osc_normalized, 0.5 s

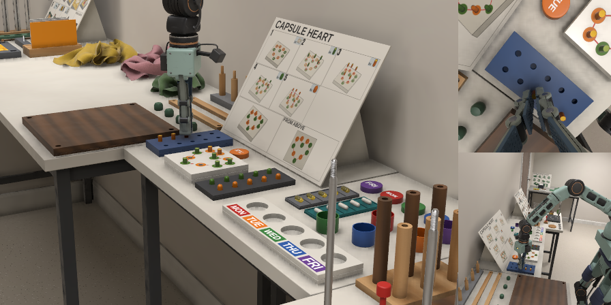R 608 111 45, 0 -1 -100, -64 -77 0, 7. Base. Camera -197 -1340 535, 51 80 -32, 84 -54 0

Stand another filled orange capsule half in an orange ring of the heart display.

[-0.046, -0.084, 0.157, 0.000, -0.004, 0.097, 1.00, 0.000, 0.000, 0.000]
